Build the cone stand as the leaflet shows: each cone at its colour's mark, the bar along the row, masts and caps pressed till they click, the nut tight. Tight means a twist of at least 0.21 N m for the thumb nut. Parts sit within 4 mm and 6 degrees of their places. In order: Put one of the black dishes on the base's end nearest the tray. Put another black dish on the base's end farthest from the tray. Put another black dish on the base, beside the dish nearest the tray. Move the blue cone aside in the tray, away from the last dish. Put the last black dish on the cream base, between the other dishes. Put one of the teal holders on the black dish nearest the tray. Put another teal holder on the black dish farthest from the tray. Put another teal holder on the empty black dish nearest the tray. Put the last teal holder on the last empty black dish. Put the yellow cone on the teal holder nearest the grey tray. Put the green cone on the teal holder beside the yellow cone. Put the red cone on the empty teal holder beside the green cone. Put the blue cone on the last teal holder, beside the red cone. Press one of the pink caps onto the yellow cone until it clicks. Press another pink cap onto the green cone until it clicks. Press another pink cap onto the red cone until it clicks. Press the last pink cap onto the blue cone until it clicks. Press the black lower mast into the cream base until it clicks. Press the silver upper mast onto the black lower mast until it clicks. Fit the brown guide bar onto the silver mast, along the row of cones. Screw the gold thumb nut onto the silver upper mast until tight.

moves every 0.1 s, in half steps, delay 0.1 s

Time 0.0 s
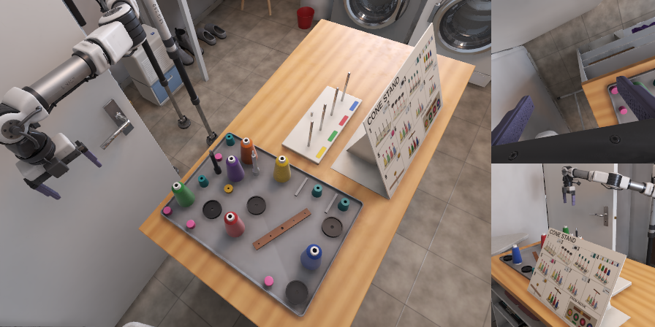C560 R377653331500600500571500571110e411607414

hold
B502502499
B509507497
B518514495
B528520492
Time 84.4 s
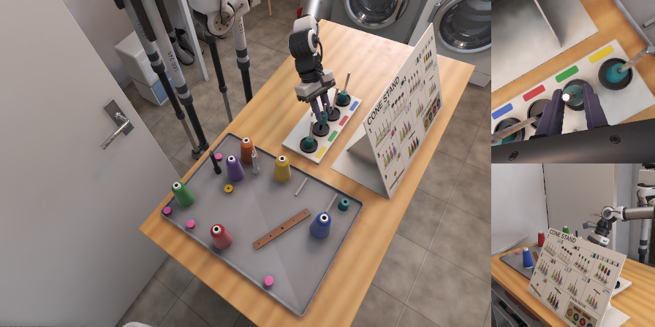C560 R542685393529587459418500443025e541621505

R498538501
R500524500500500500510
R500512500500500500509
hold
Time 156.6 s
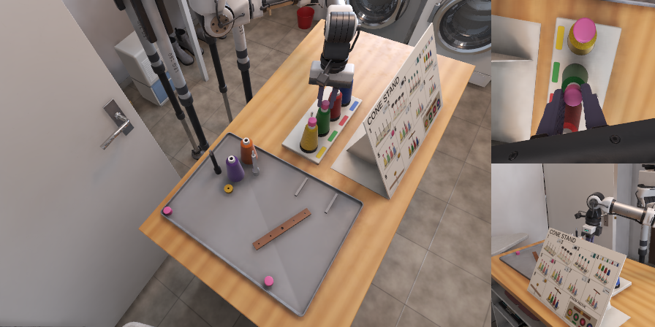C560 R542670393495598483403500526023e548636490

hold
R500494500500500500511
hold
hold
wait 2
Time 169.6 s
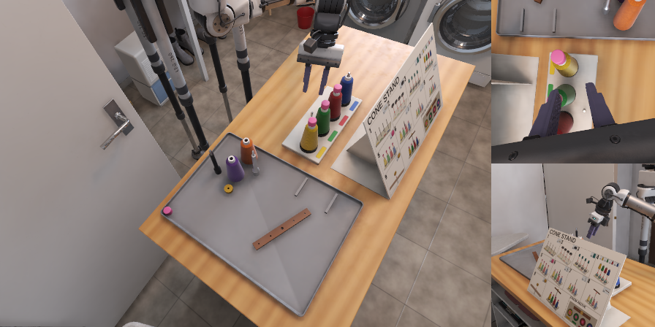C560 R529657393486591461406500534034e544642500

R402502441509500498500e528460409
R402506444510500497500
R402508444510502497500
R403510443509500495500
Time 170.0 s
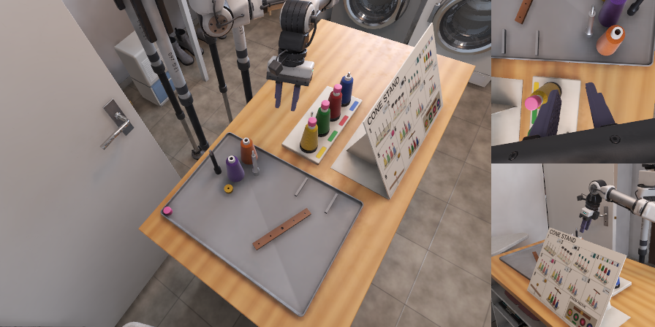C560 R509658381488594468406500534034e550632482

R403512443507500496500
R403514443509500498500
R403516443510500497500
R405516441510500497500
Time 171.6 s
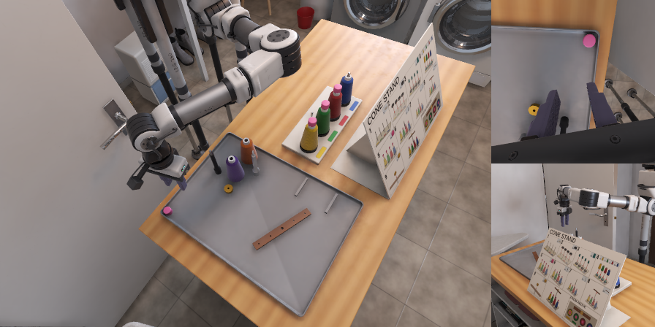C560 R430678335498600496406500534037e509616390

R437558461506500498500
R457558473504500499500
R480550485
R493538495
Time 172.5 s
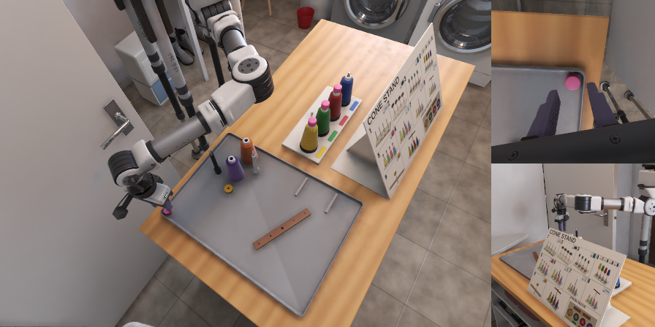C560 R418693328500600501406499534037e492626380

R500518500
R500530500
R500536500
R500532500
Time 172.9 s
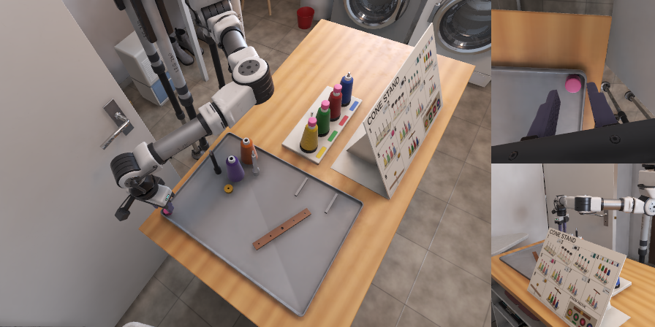C560 R418696328500600500406500534037e492627380

R500522500500500500463
R500510500
R500506500
hold
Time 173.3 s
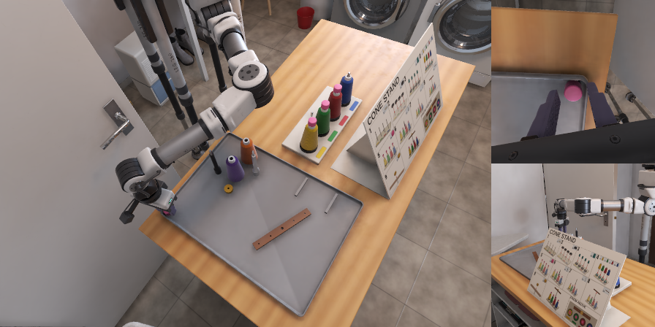C560 R418701328500600501406499534037e492630379

hold
hold
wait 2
R500488500
R504476502
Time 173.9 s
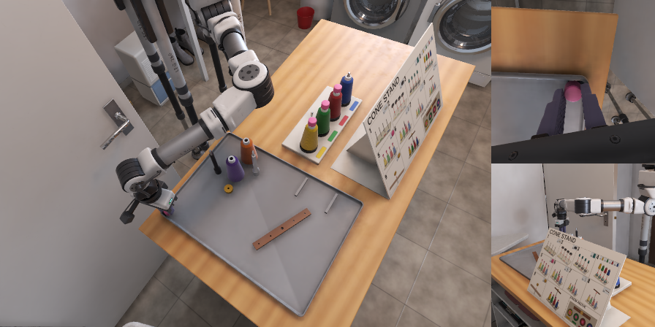C560 R418702328500600500406499534022e492630379

R523464509
R545460520
R571468529e572484534
R583480535
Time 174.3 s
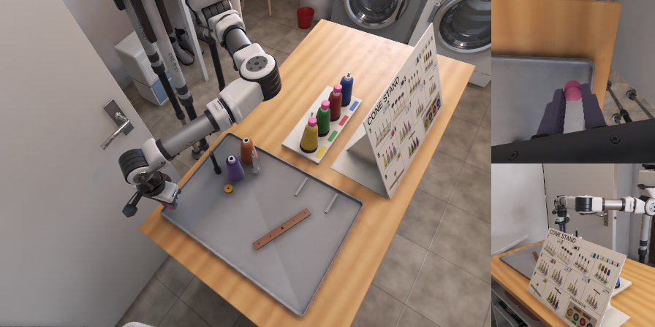C560 R424694331499600500406499534022e497626382

R579500533
R560514525
R534532516
R515540506
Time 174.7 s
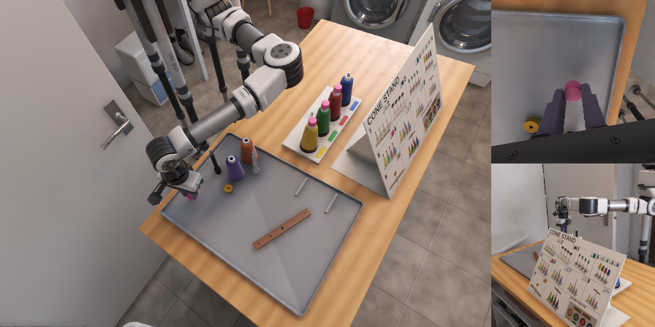C560 R439695337499600500406499534022e511625389

R504536502
R500522500500500500511
R500512500
R500506500
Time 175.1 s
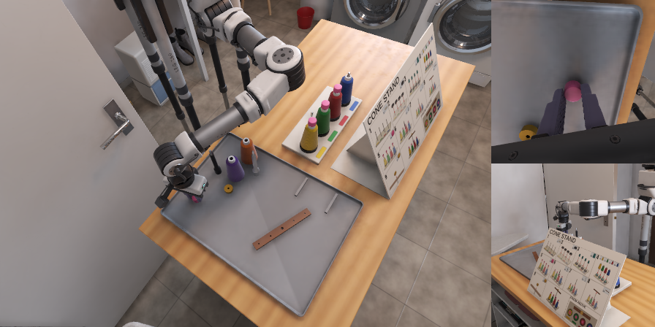C560 R440701337499600501406499534022e512628390

hold
hold
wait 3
R500500500496500501500
R499500498493500504500
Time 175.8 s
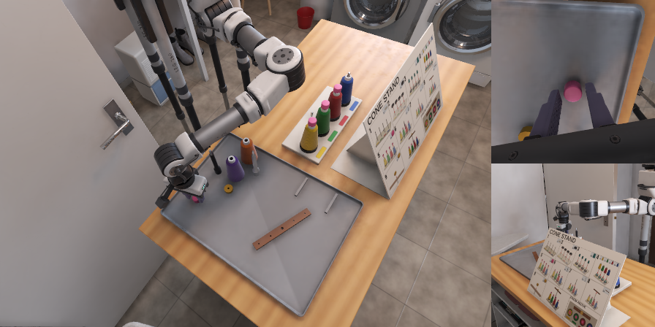C560 R440702337499600501406499534033e512629390

R499500498487500506500
R500502497481500508500
R500504497475500508500
R500506497471500509500
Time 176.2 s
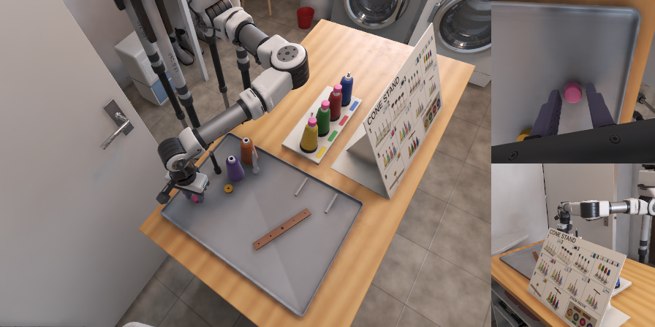C560 R439702337497600494406499535033e516629392

R499506496472500510500
R499504498476500509500
R499502498482500507500
R500502500488500505500
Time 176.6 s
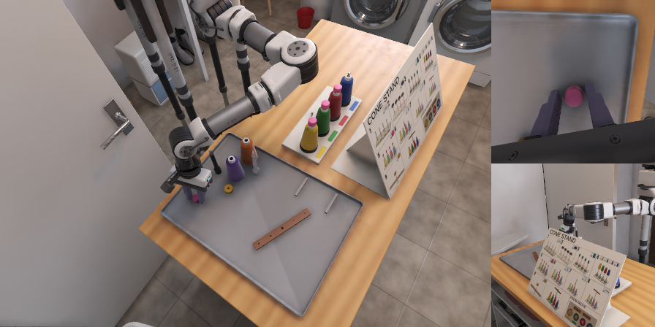C560 R439703336490596473406500535033e522630397

hold
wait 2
R500500500500500500467
hold
R500502500
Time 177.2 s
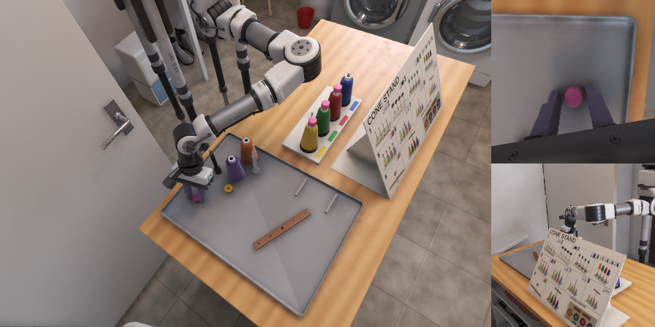C560 R439703336488594468406500535033e524631399

hold
hold
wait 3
R500488500
R500472500
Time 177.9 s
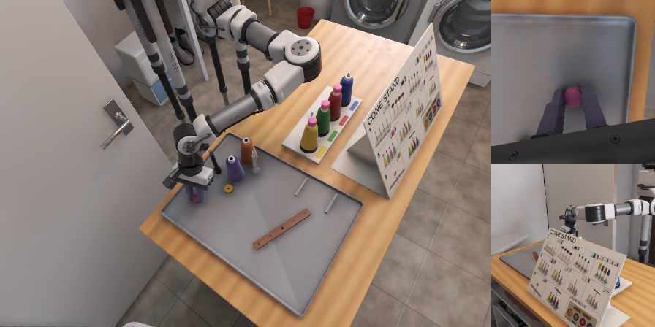C560 R439703336488594468406500535023e524631399

R504444502
R511422507
R525408518
R540406529
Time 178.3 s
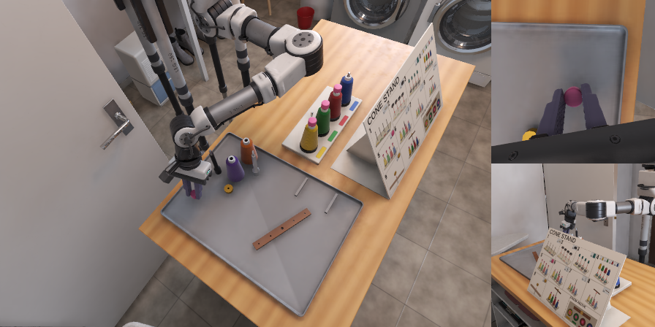C560 R440695336488594468406500535023e525625401

R555414538
R564424543503498500500
R572434549
R577442553500498500500
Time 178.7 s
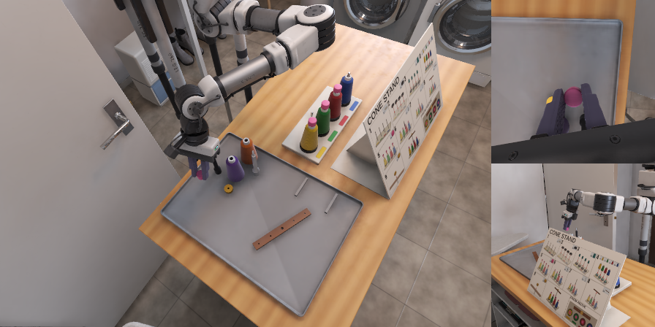C560 R449677343488594467406500534023e533616413

R581448557500498500500e548490595
R584454558e546500599
R585460559e540502605
R588464559502498499500e535506608
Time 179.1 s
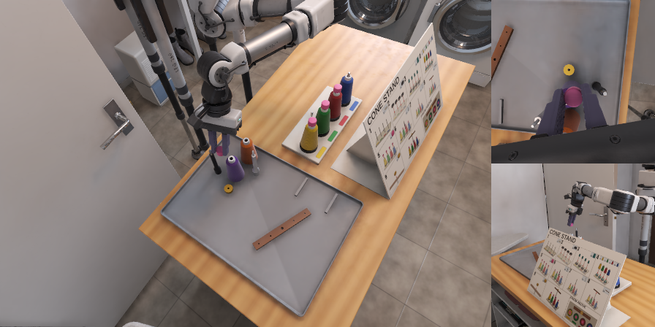C560 R467663355488594467406499533023e543614432

R590468561e528512609
R590472561500498500500e522520611
R590476561500498500500e515524609
R591478562
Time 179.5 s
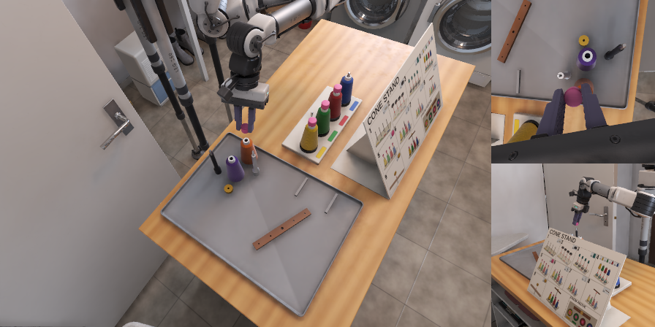C560 R483657366489594467405500532023e549616455

R591480562503498500500
R591484562
R592486564500498500500
R592488564
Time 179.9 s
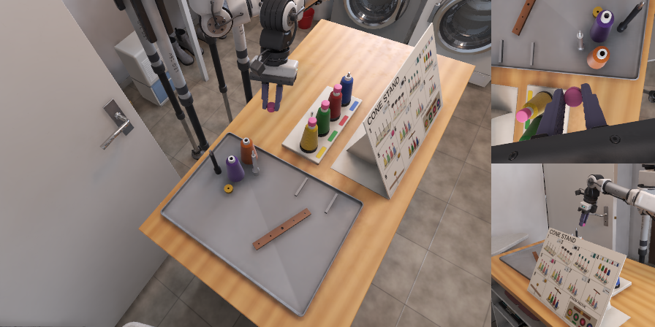C560 R504652380489594467405499531023e550622477

R592490564500496500500
R592494561
R592496561
R592498564502498499500
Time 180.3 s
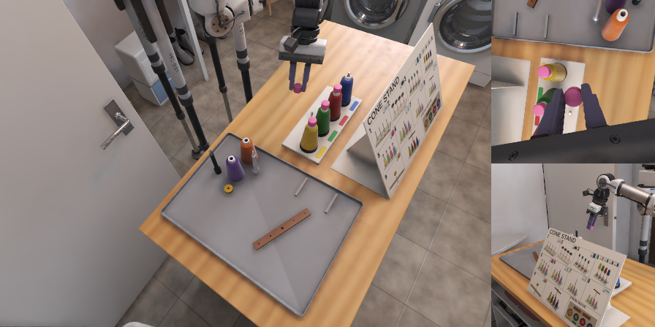C560 R523650394489593466404500529023e546629496

R592502564
R592506564
R591512562502498499500
R590516561
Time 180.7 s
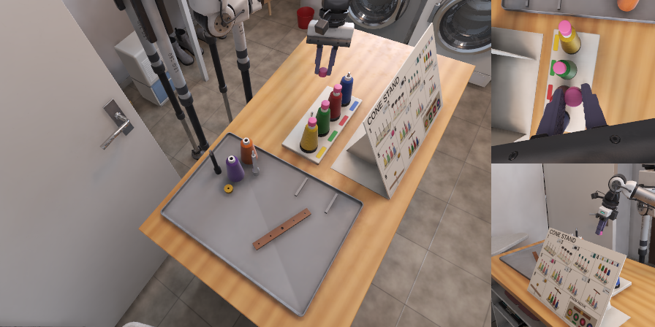C560 R542650407490594466404500528023e541634508

R585524559500498500500
R579532554500498500500
R560540541
R540546526502498499500
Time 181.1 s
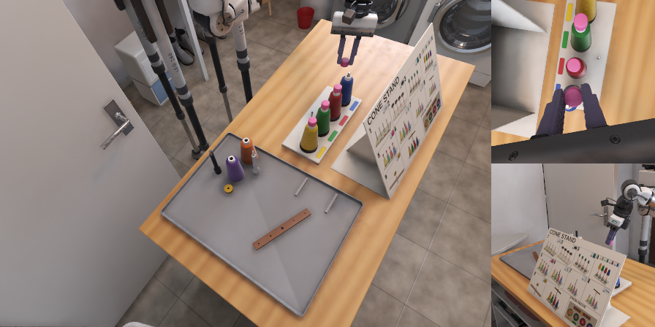C560 R559655419490593466404499527023e536640515

R519542513
R507534505
R500518500
hold
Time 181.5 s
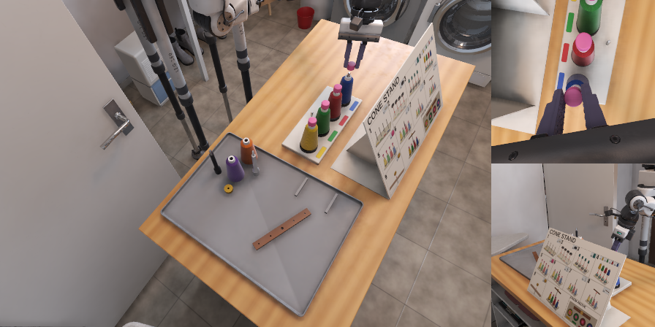C560 R565663423491594466404500526023e534645517

hold
R500500500
hold
R500504500
R500508500
R500512500
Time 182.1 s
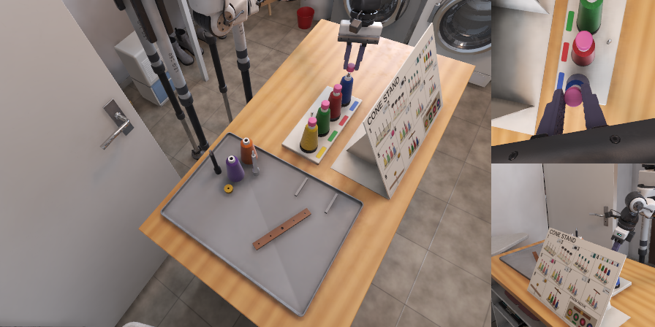C560 R565664423491594466403500526023e534645517

R500514500
R500514500
R500516500
R500518500
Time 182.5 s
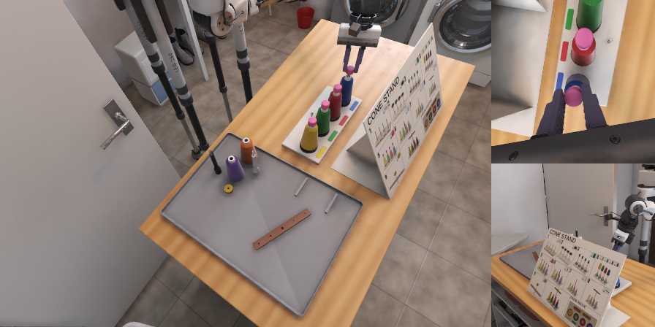C560 R565667423491594466403500526023e534647517

R500520500
R500520500
R500518500
R500518500
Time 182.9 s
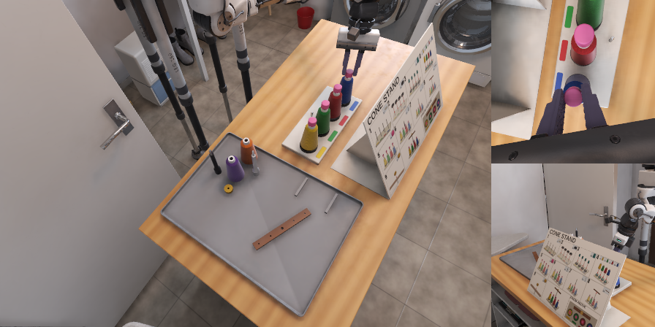C560 R565670423491594466404500526023e533649518

R500516500
R500506500
R500496500
R500494500
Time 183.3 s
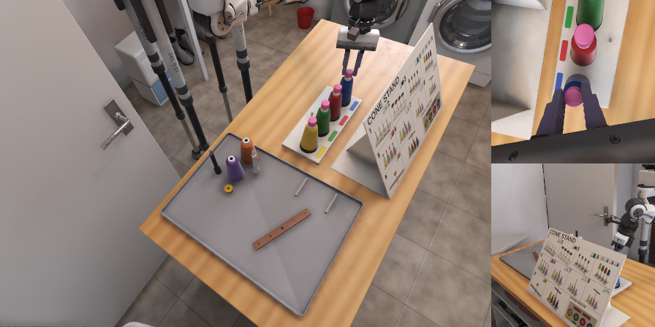C560 R565670423491594466404500526023e533649518

hold
hold
R500494500500500500511
hold
hold
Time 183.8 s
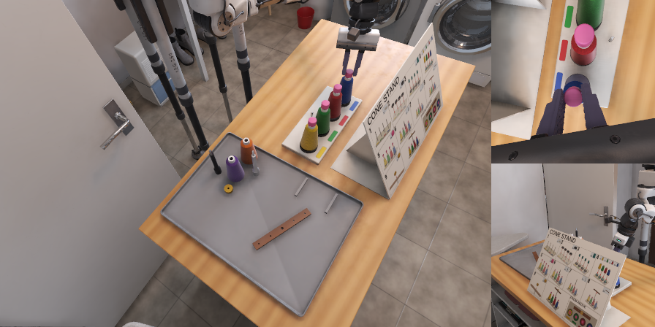C560 R565670423491594466403500526023e533649518

hold
R500502500500500500500
hold
hold
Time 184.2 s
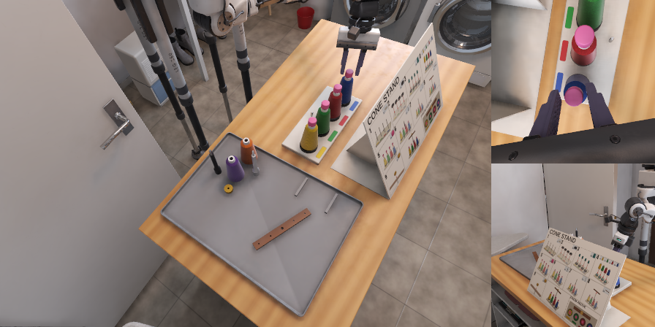C560 R565669422491594466403500526034e533648518

hold
R500488500
R496474498e505492496
R485458492500496500500
R470448483502492499500
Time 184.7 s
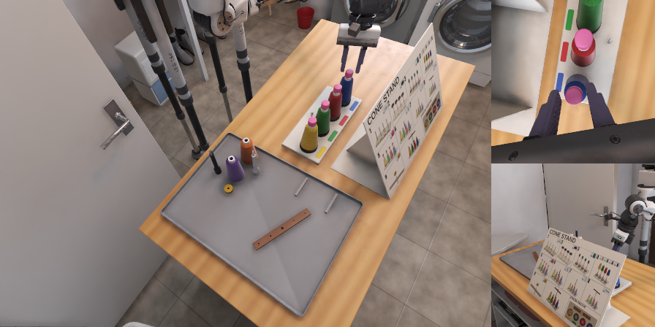C560 R564667422491594466403500526034e534647517

R450446471503488500500
R431452461503484500500
R419460453504482499500
R413468448504480499497
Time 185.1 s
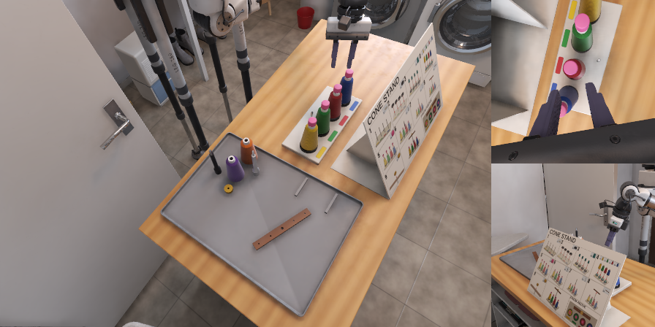C560 R555656417494594467402500518034e536640515

R410476448503480500500
R410480448503480500500
R408484446504480502500
R406488446504478502500
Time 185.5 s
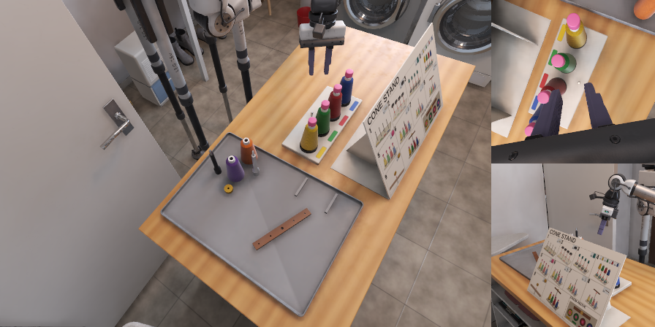C560 R534650405500595470400501502031e541629508

R406492446504478502500
R407494447503478500497
R407496447504478502500
R407498447504480502500
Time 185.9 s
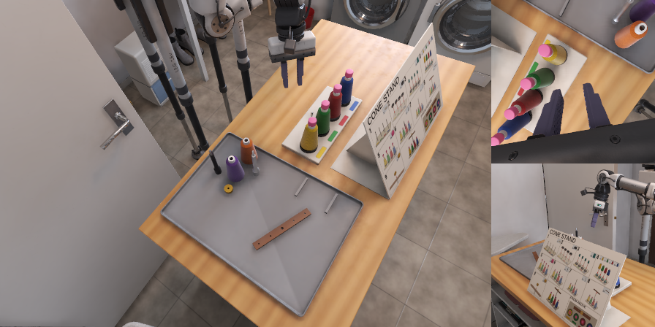C560 R515649394504596473401500486028e545615493

R407500447504480502500e502438397
R407504447503478503500e499454386
R407508447503478503500e499480371
R408510446504478502497e496496360
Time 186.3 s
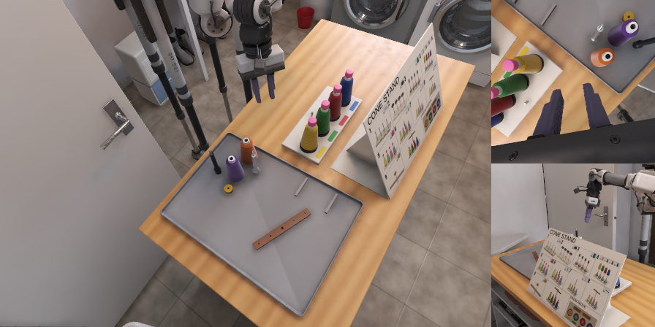C560 R495649383506597477404500471028e546602472

R407512445504478502500e488508354
R407516447503478500500e473498364
R407520447501480502500e464504369
R408524449503480503500e458514374
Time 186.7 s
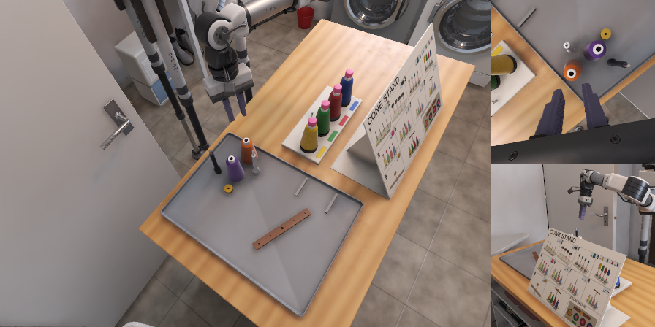C560 R476652372509598482410500457025e543602442

R414534452503480503500e452510389
R424542459503482503500
R443548469501488502500
R462552479501492502500
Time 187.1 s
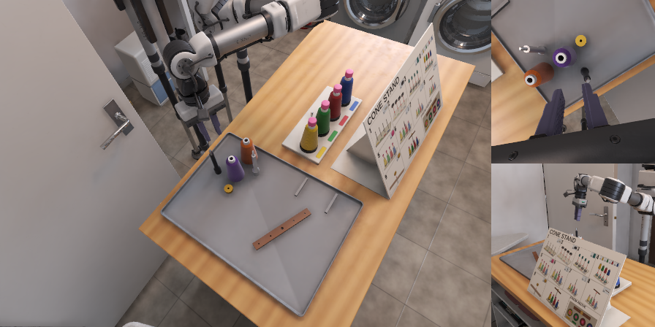C560 R459659363510598485417500445025e533603419

R483546488
R493534495
R500518500
hold
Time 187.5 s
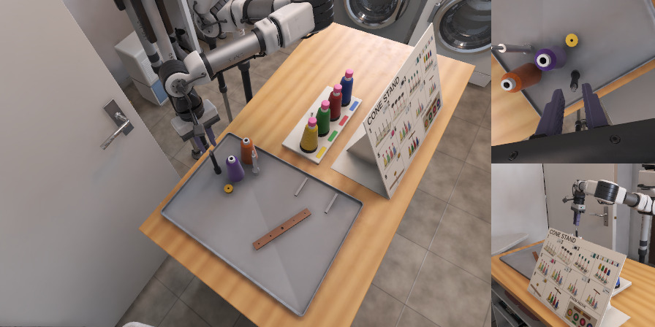C560 R456668361510599486418500443025e529605412

hold
hold
R500510500
R500522500
R500540500
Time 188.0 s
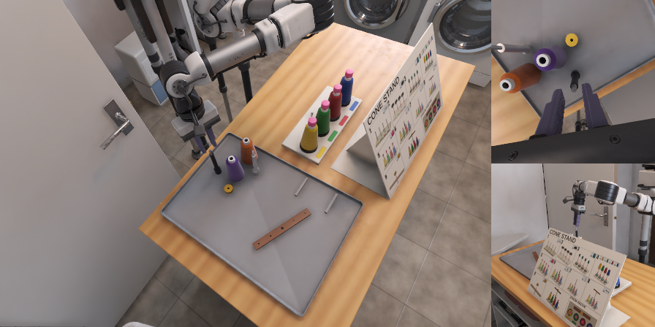C560 R456669361510599486418500443025e530606413

R500552500
R500556500
R500552500
R500538500
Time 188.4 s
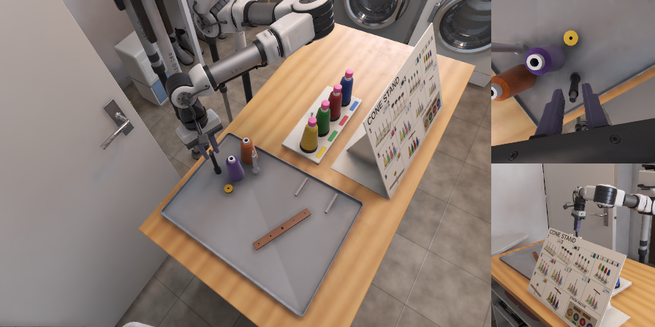C560 R456678361510599486418500443025e530610411

R500524500500500500476
R500512500
R500506500
hold
